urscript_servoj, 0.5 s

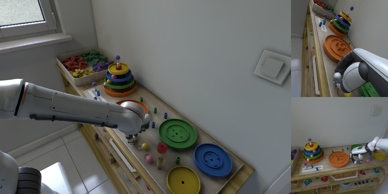R joints 14 -8 129 30 56 -104, 490 23 35, 1 0 -100, 69 73 0, 20, tips 21 45 176, 34 85 177, 9 87 177, -14 57 87, -30 57 78. Torso joints 348. Base. Camera 215 -412 663, 49 62 -61, 79 -61 2
servoj([0.2455, -0.1369, 2.2497, 0.5252, 0.9778, -1.8076])
rq_move(218)
set_thumb([0.021, 0.045, 0.176])
set_index([0.034, 0.085, 0.177])
set_middle([0.009, 0.087, 0.177])
set_ring([-0.014, 0.057, 0.087])
set_little([-0.030, 0.057, 0.078])
set_torso([0.348])
set_base([0.000, 0.000, 0.0000])

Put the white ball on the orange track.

servoj([0.2206, -0.1594, 2.1700, 0.4395, 1.1054, -1.7556])
rq_move(246)
set_thumb([0.021, 0.051, 0.175])
set_index([0.033, 0.081, 0.177])
set_middle([0.009, 0.084, 0.176])
set_ring([-0.015, 0.059, 0.081])
set_little([-0.030, 0.058, 0.074])
set_base([0.000, 0.000, 0.0001])
